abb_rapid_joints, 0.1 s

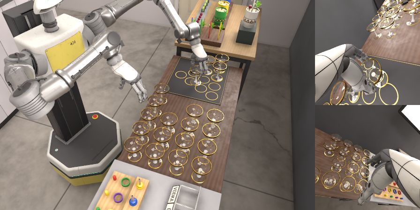R joints 97 46 -60 105 -108 97 -103, 562 -21 324, 0 0 -100, 100 0 0, 104, tips 9 -10 133, 25 112 135, 7 113 135, -11 113 131. L joints 99 94 -119 106 105 -24 -2, 616 496 135, 1 -1 -100, -92 40 -1, 79, tips 11 -4 134, 26 -99 136, 7 -100 136, -11 -46 60. Torso joints 587. Base. Camera 1093 -597 1043, -40 57 -72, 82 57 0
T_ROB_R: MoveAbsJ [97.4,46.0,-59.9,105.4,-107.9,96.7,-102.8], vmax, fine, tool0;
T_ROB_R: g_MoveTo 103.7;
T_ROB_R: Set_thumb [8.8,-9.9,133.1];
T_ROB_R: Set_index [24.9,112.2,134.9];
T_ROB_R: Set_middle [6.5,112.7,135.3];
T_ROB_R: Set_ring [-11.4,113.1,131.4];
T_ROB_L: MoveAbsJ [99.0,93.7,-119.2,106.0,105.1,-24.3,-2.5], vmax, fine, tool0;
T_ROB_L: g_MoveTo 79.1;
T_ROB_L: Set_thumb [10.9,-3.9,134.0];
T_ROB_L: Set_index [26.1,-99.0,135.7];
T_ROB_L: Set_middle [7.1,-99.6,135.5];
T_ROB_L: Set_ring [-10.9,-46.3,60.2];
Set_torso [586.9];
Set_base [0.0,0.0,0.0];

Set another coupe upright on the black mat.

T_ROB_L: MoveAbsJ [92.7,92.7,-111.9,95.3,119.6,-29.3,-20.0], vmax, fine, tool0;
T_ROB_L: g_MoveTo 64.1;
T_ROB_L: Set_thumb [10.8,-16.3,134.0];
T_ROB_L: Set_index [24.7,-92.6,135.6];
T_ROB_L: Set_middle [7.0,-93.1,135.4];
T_ROB_L: Set_ring [-10.9,-45.9,60.3];
